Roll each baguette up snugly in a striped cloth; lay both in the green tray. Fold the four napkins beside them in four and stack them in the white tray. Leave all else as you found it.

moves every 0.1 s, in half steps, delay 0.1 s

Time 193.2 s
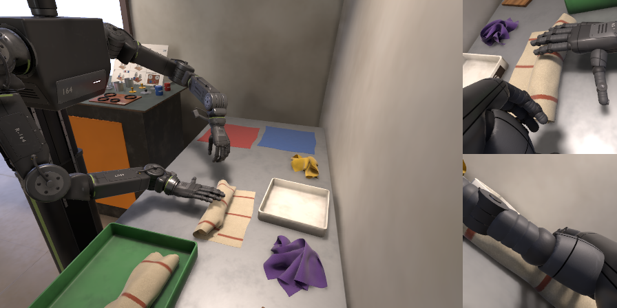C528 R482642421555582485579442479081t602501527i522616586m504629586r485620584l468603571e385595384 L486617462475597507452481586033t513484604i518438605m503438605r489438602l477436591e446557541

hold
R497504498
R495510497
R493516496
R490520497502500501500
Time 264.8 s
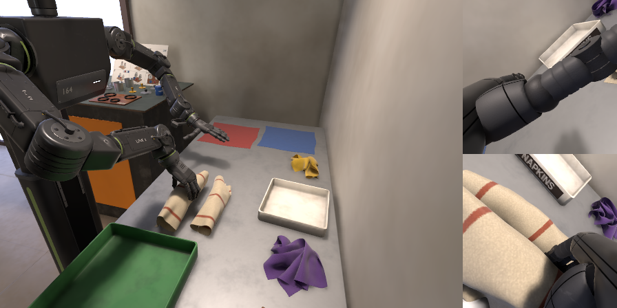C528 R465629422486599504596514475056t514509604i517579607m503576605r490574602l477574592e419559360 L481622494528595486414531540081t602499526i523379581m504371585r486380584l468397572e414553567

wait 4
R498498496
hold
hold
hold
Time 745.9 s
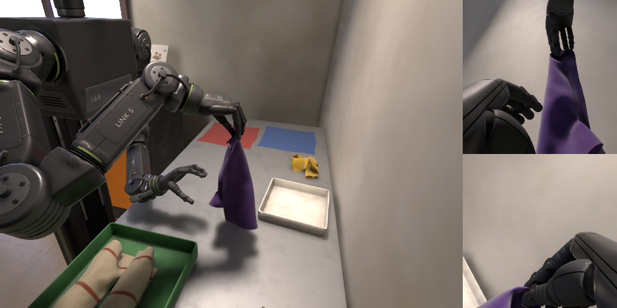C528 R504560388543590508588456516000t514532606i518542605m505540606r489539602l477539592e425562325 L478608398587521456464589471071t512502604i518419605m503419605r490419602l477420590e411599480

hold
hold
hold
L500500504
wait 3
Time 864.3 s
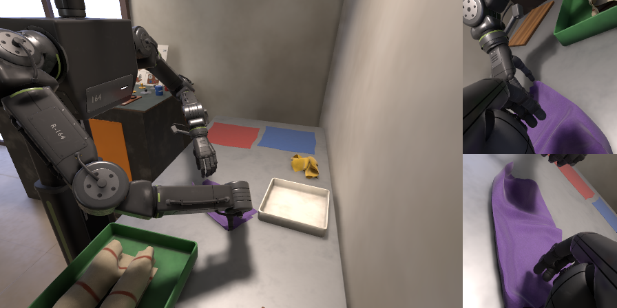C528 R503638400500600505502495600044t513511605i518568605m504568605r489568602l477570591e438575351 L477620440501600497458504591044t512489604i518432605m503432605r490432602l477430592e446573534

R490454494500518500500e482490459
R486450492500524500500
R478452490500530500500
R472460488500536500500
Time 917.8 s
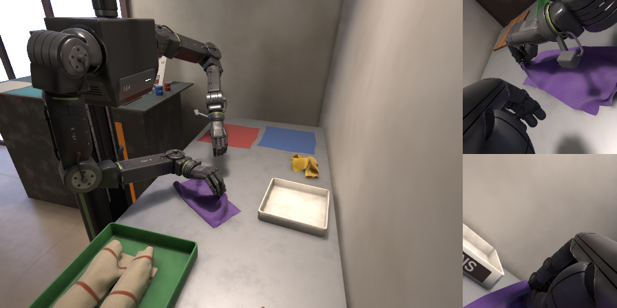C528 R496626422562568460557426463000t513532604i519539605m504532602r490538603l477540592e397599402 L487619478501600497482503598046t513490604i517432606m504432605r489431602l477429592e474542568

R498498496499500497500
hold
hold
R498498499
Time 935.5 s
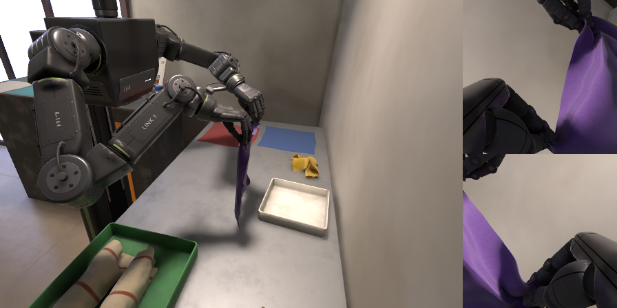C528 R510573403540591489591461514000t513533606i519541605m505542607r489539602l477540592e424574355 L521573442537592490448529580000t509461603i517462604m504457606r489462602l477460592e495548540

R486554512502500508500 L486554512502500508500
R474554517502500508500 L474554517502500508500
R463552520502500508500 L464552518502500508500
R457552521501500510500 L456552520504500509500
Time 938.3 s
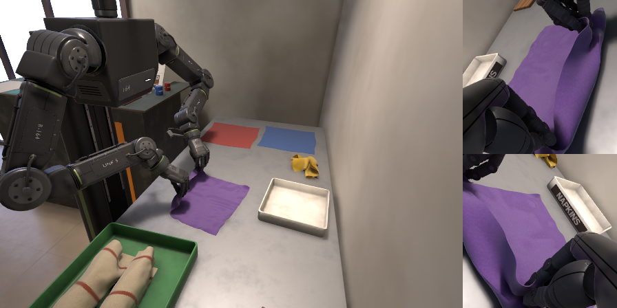C528 R460634427502600499599498512000t513533606i519541605m505542607r489539602l477540592e386586367 L470634466502600500442501582000t508458602i517465603m506454607r489462602l477460592e466569557

R480516507502500504500 L482516508501500503500
R488510505 L488508505
R495504501
hold
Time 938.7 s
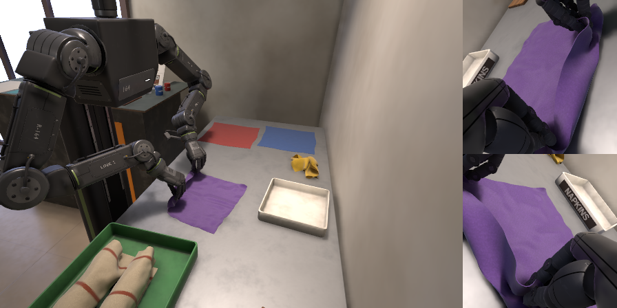C528 R456637429500600500599500512000t513533606i519542605m505542607r489539602l477540592e384586368 L467636467500600500442500582000t508458602i517465603m506454607r489462602l477460592e464570558

hold
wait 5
Rt503525489i498488494m499493495r500502501l499502500 Lt506488494i499505497m499510495r500497500l499498500
Rt501507497i499503500m498506499r499509501l497511502 Lt505504500i501490502m498498498r499490501l497489502
R498500499t501485499i501519501m498523501r500524501l499524501 Lt504524503i502475504m498483499r499475501l498476501
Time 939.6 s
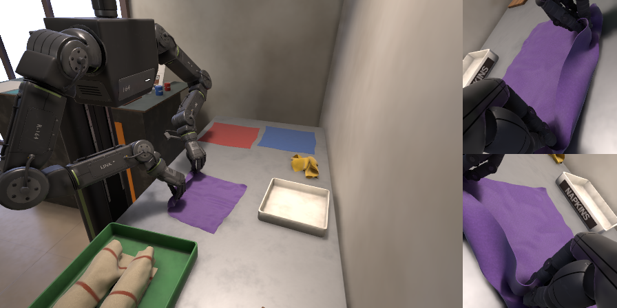C528 R457637429500600500599500512000t512534606i517542606m505542607r489539602l477540592e384586368 L467636467500600500442500582000t509458602i518466602m505454607r489461602l477460592e464570558

Rt501477499i502523500m500523499r500522500l501525499 Lt503531503i500468504m500482499l501475499
Rt501476500i501521499r501518499 Lt505535504i499467503m500486499r501486499
Rt500487500i500510499m500507499r501509499 Lt502517500i498484499m500492499r501491499l501492499
Rt500496500m500503500l501504499 Lt500505499i499495499l501497499
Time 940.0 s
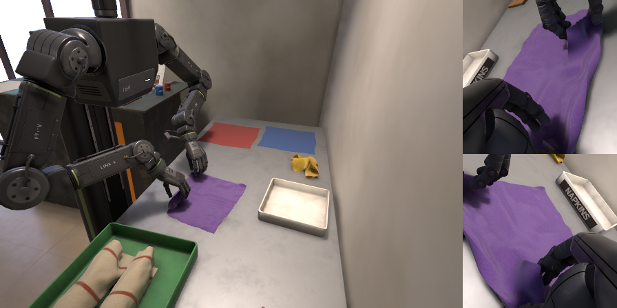C528 R457637428500600500599500512037t513515605i518565606m503565606r489563603l476566592e384586368 L467636467500600500442500582036t513485605i518437606m504437606r488438603l476434592e464570558

Lt499499500m499497500
Rr500501500 Li500501500
hold
R500498500 Lt500499500
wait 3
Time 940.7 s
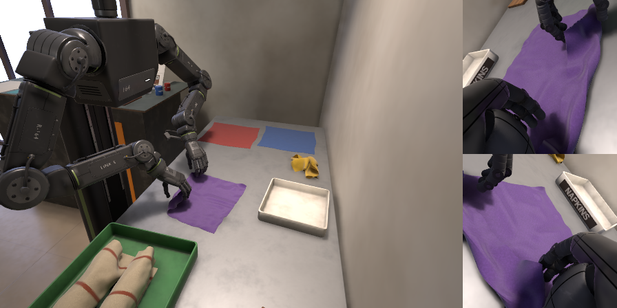C528 R457637428500600500599500512044t513511605i518568605m503567606r489568602l477570591e384586368 L467636467500600500442500582044t512489604i517432605m503432605r489432602l477431591e464570558

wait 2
Re486504512
Re457510542
Re430516575
Re418516600
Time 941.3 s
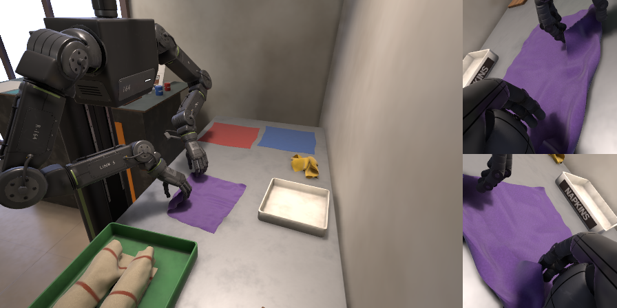C528 R457636428500600501599500512044t513511605i518568605m503567606r489568602l477570591e382587370 L467636467500600500442500582044t513489604i517432605m503432605r489432602l477431591e464570558

Re418512616 L497500501
R496500500498500499500e423506626
Re433500637
Re450496619
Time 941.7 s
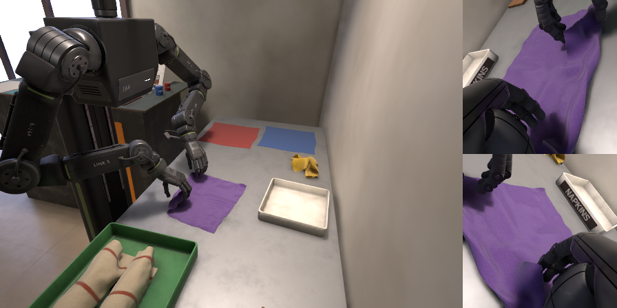C528 R457636429500600501599500512044t513511605i518568605m503567606r489568602l477570591e369589388 L467636467500600500442500582044t513489604i517432605m503432605r489432602l477431591e464570558

R495500497498502503500 L497500501501498503500
R493502496500502507500 L495500501502496508500
R490502494502502513500 L492500502504494514500
R485502494505504519500 L488500505508492518500
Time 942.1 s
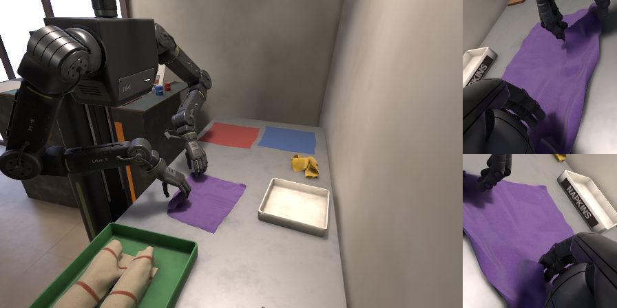C528 R456637428497600501599502512044t513511605i518568605m503567606r489568602l477570591e363589402 L466637468497600501441498581044t513489604i517432605m503432605r489432602l477431591e464570558

R478500494506504525500 L482502508509488524500
R471502494506506529500 L475502511510486527500e512496495
R465502493507508532500 L470502515511484529500
R460502493507510532500 L467502517513482529500
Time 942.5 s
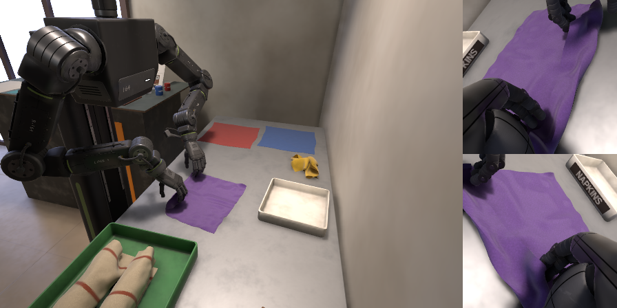C528 R452637428484599504598516509044t513511605i518568605m503568606r489568602l477570591e364590402 L463637469484599505437486576044t513489604i517432605m503432605r489432602l477431591e466570557

R457500493505510531500 L463500520513480529500
R460496493504510525500e491496543 L466496519514480524500
R466490491502510520500e482488594 L471492518510480518500
R472484488500510512500e480480628 L481484517508482510500
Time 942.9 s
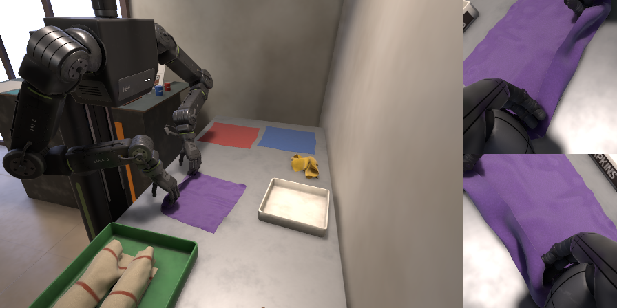C528 R445637426468594509595532504044t513511605i518568605m503568606r489568602l477570591e364590405 L457637473468594509432470567044t513489604i517432605m503432605r489432602l477431591e466570557

R480476483497510505500e485474624 L491476516506484501500
R490470478494512499500e488478583 L500468512503486495500
R501464475492512490500e488486528 L512462507501488487500
R510464471490512485500e487496483 L520462502500490484500
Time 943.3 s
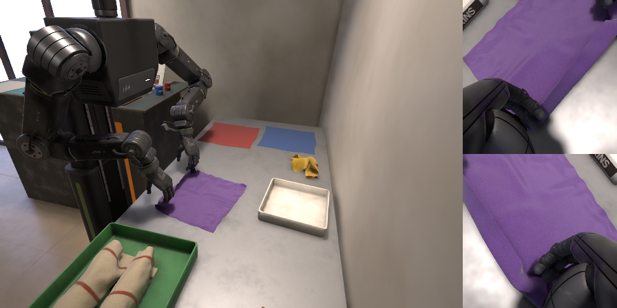C528 R442633424466594510594534498044t513511605i518568605m503568606r489568602l477570591e361586423 L455633475466594509427468560044t513489604i517432605m503432605r489432602l477431591e465569559

R518464469490514482500e487500460 L525464501498490480500
R525468469491516481500e491504453 L529468498497492477500
R530472469490518478500e495504453 L532474498495492476500
R533480468490518478500e499506455 L536478498495492476500
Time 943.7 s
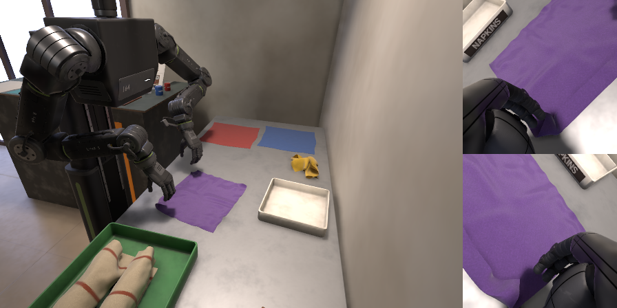C528 R446627419477597507596524488044t513511605i518568605m503568606r489568602l477570591e359586419 L460627475477597506420478556044t513489604i517432605m503432605r489432602l477431591e464568560

R535482467491520476500e502506457 L537482496495492476500
R535484467491520476500e504506458 L537484496495492476500
R537486469493520477500e507506460 L537486496495494476500
R533488471492518479500e509506466 L533488496494494478500
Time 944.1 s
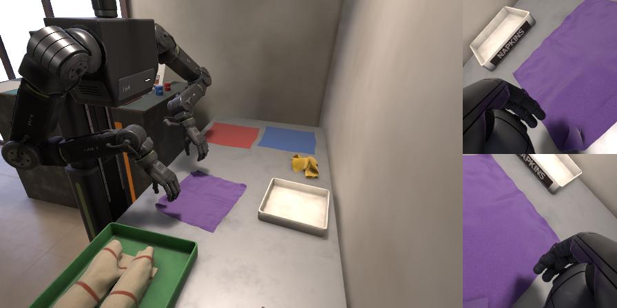C528 R452624413490599504597510476044t513511605i518568605m503568606r489568602l477570591e359587412 L467624475490599502416490553044t513489604i517432605m503432605r489432602l477431591e464568561

R529490475494516483500e509504473 L527490497495494481500
R520490482494512487500e506504478 L522492499496496486500
R515492486496508491500e505502480 L514494499497498489500
R508496491497506494500e503502483 L510496499
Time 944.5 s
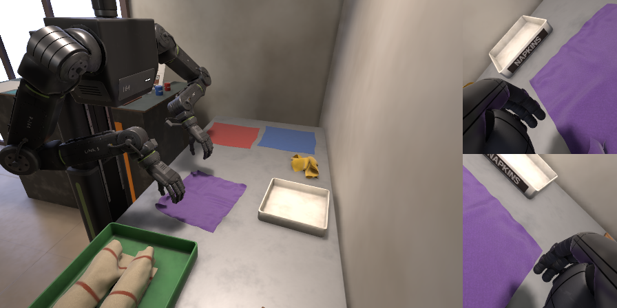C528 R457622409500600500595500467044t513511605i518568605m503568606r489568602l477570591e361588406 L472622474500600500414500550044t513489604i517432605m503432605r489432602l477431591e463568561

hold
hold
R500500500
hold
hold
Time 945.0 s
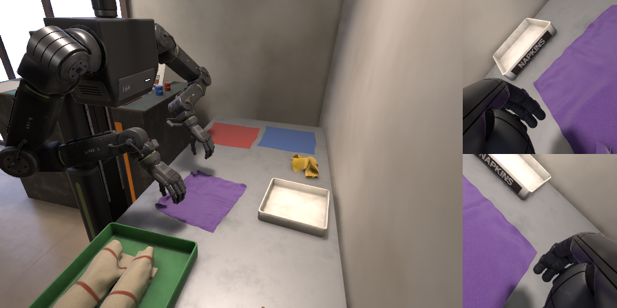C528 R458622409502600499594498465044t513511605i518568605m503568606r489568602l477570591e361588404 L473622474502600499414502550044t513489604i517432605m503432605r489432602l477431591e463568561

hold
B499500500
B490500500
B476501501
B464502501
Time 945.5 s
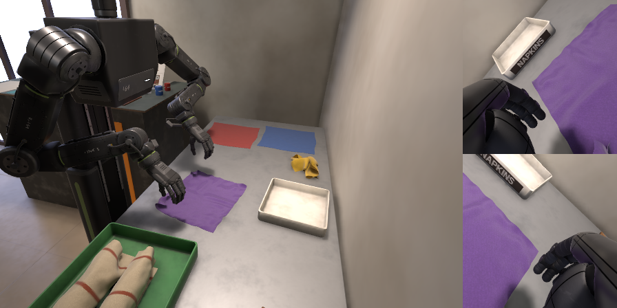C528 R457623409502600499594498466044t513511605i518568605m503568606r489568602l477570591e360588405 L471622475501600499414502550044t513489604i517432605m503432605r489432602l477431591e462568562

B462502501
B469501501
B484501501
hold
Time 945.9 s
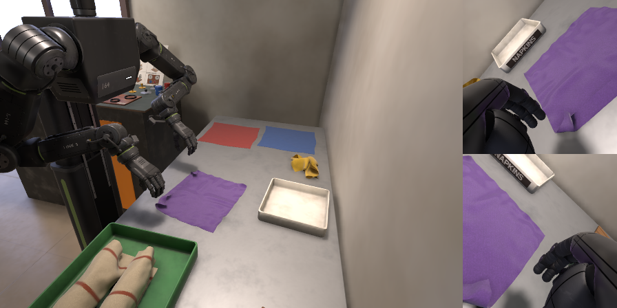C528 R440621415503600499594497466044t513511605i518568605m503568606r489568602l477570591e346588409 L455621480503600499413503550044t513489604i517432605m503432605r489432602l477431591e447568566

hold
hold
hold
hold
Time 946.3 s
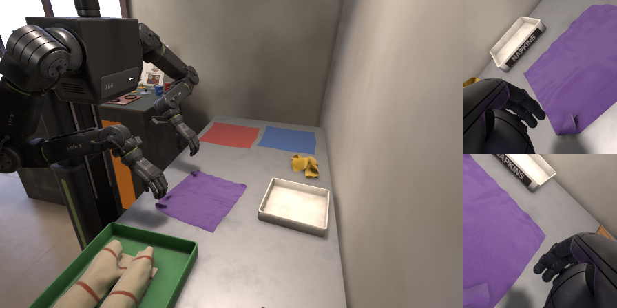C528 R443622414502600499594498466044t513511605i518568605m503568606r489568602l477570591e346588410 L458622480501600499413502550044t513489604i517432605m503432605r489432602l477431591e447568567

hold
hold
hold
R505502499 L508502495
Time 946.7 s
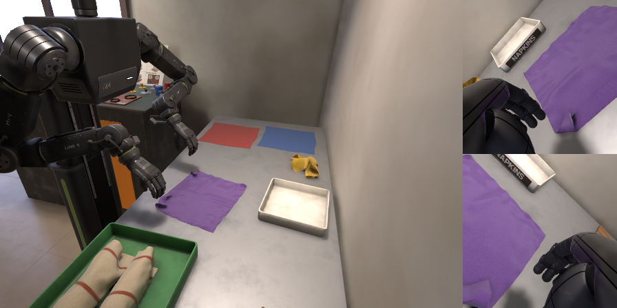C528 R442622414502600499594498466044t513511605i518568605m503568606r489568602l477570591e345588410 L456622480502600499413502550044t513489604i517432605m503432605r489432602l477431591e447568567

R507504500 L513504494
R513506498500502500500e518510497 L526506487500498500500
R523510497500504500500e528514488 L542510480
R534516494500506500500e540520479 L558514472
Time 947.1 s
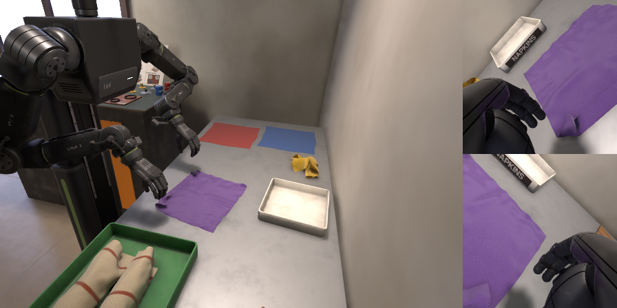C528 R444623414502600499594498465044t513511605i518568605m503568606r489568602l477570591e347589410 L459623479502600499413502550044t513489604i517432605m503432605r489432602l477431591e448568566

R542520492500506500500e547522484 L571520465500498500500
R546524492500508500500e549522496 L578526462500496500500
R546530492500508500500e546520504 L581530462
R542536495500508500500e545518494 L574534465
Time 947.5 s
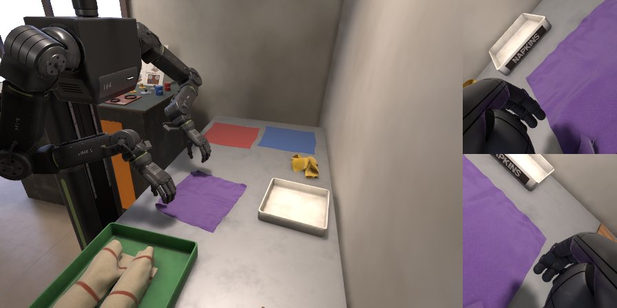C528 R451627413502600499592498462044t513511605i518568605m503568606r489568602l477570591e354593407 L471627473501600499412502548044t513489604i517432605m503432605r489432602l477431591e452570561

R537540496501506498500e542514480 L565538469499498497500
R530542497501506498500e532510482 L551542477
R521542496 L539542481
R514540496500504500500 L526540487500498500500
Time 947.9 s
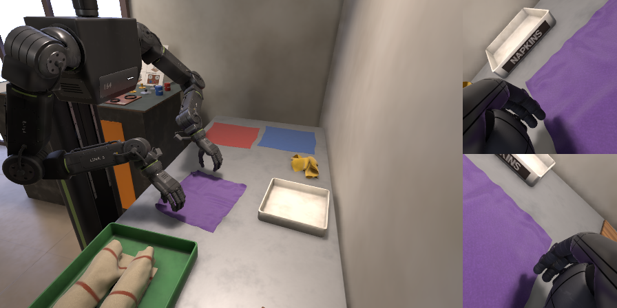C528 R457634412502600499591498458044t513511605i518568605m503568606r489568602l477570591e361595406 L482634468502600499412502547044t513489604i517432605m503432605r489432602l477431591e456572554

R508538498 L517536491
R504532500 L508530495
R503526499 L502526497
R500520500e501500494 L498520499
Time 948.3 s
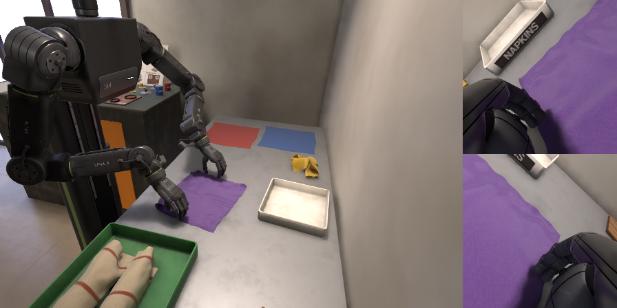C528 R459640412501600499590498457044t513511605i518568605m503568606r489568602l477570591e363596406 L485640467501600499411501547044t513489604i517432605m503432605r489432602l477431591e456574551

R498516499e504500486 L498516499
R498510499e504500486 L497510501
R497508501e501500491 L497508501
hold
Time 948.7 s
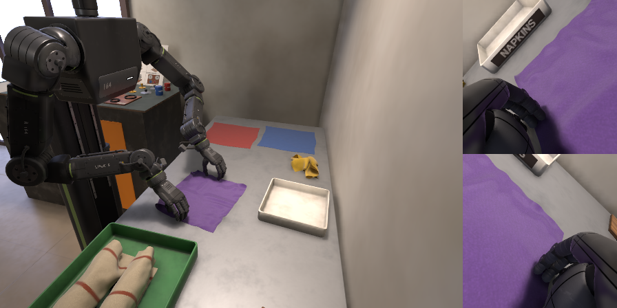C528 R459642412502600499590498457044t513511605i518568605m503568606r489568602l477570591e364596404 L485642466501600499412502547044t512489604i517432605m503432605r489432602l477431591e456575550

hold
L500506500
Rt501499500
Lt501501501
hold
Rt500505500i500495500m500495500r500495500l500493500 Lt501495501i500505501m500505500r500505500l500507500
Lt501495500
